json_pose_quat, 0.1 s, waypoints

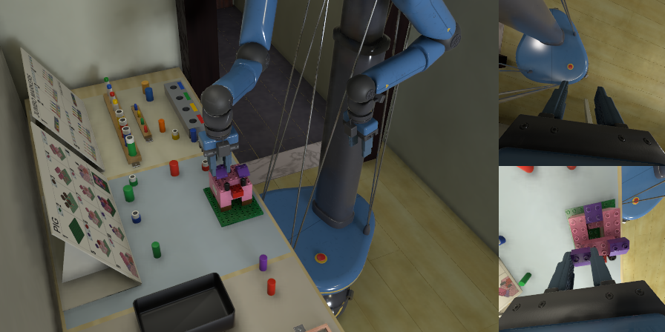R 479 74 141, 0 0 -100, -96 27 -1, 30. L 73 217 108, -19 1 -98, 9 100 -1, 46. Base. Camera 1037 928 1056, -46 -59 -67, -79 61 0
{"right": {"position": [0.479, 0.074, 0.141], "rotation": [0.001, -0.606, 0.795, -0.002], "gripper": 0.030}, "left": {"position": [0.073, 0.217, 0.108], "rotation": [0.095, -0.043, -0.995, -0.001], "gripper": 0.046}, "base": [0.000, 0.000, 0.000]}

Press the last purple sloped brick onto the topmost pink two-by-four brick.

{"right": {"position": [0.479, 0.074, 0.140], "rotation": [0.002, -0.606, 0.795, -0.002], "gripper": 0.000}, "left": {"position": [0.074, 0.217, 0.108]}, "base": [-0.001, -0.001, -0.001]}
